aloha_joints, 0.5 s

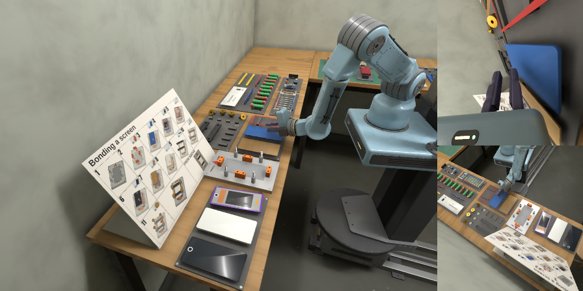R joints -42 53 -14 131 -145 72 80, 537 108 41, 84 -40 -36, -32 16 -93, 14. Torso joints 530. Base. Camera 582 1012 619, 15 -79 -60, -99 -17 -3
[-0.739, 0.930, -0.244, 2.284, -2.529, 1.260, 1.398, 0.20, 0.530, 0.000, 0.000, 0.000]

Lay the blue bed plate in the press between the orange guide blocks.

[-0.729, 0.970, -0.241, 2.269, -2.548, 1.275, 1.418, 0.20, 0.530, 0.000, 0.000, 0.000]
